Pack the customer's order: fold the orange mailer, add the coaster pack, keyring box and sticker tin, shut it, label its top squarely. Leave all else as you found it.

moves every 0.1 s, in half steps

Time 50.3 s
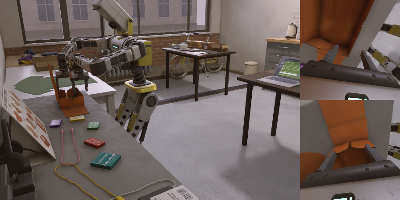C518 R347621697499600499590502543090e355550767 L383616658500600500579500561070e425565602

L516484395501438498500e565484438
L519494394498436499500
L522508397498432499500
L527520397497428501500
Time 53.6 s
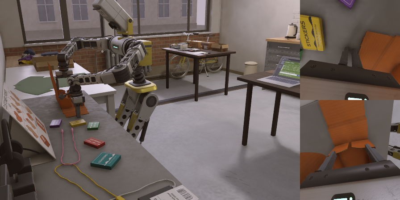C518 R347621697499600499590502543090e355550767 L391639604500600500457500590012e458571583

hold
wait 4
L489506512
L483504525
L483504525
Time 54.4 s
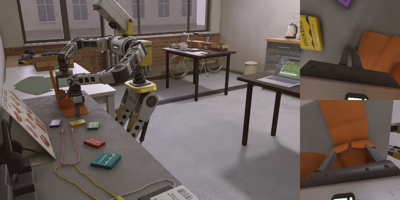C518 R347621697499600499590501543090e355550767 L390639606500600500457500590012e457572584

L492502512
L493490510506502502500
L492474512511502505500
L490464518522500510500e522484489
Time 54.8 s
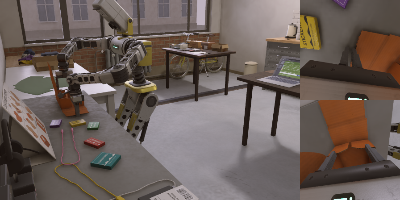C518 R347621697499600499590502543090e355550767 L389636607499600502457498590011e457571584

L487462523531500514500
L485464529535502517500
L483468532535502517500
L486482524524502511500
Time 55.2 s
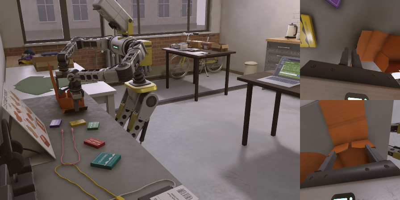C518 R347621697499600499590502543090e355550767 L388628610489596524459474587011e463569582

hold
L493504510
L494504508
L493504510503500502540
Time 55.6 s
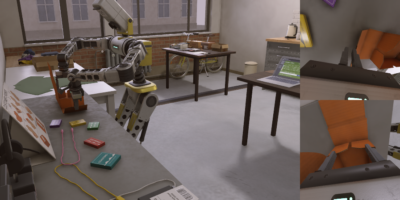C518 R347621697499600499590502543090e355550767 L387627611487595527459470586012e464569582

L491500516513500506540
L488496521520500509540
L488490518524500511500
L487488523526500511500
